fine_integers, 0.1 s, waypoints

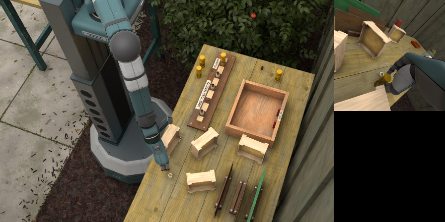R 431 -365 69, 7 5 -100, 60 -80 0, 16, tips 15 25 124, 16 68 125, 7 43 74. Camera 800 -906 1662, -25 42 -87, 92 39 -8
43079,-36541,6880,-29536,-9825,-1263,1571,1520,2519,12417,1554,6841,12490,668,4339,7392

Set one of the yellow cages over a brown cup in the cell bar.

43113,-36487,6609,-29483,-9880,-1225,1578,1526,2756,12418,1552,6696,12489,666,4337,7400
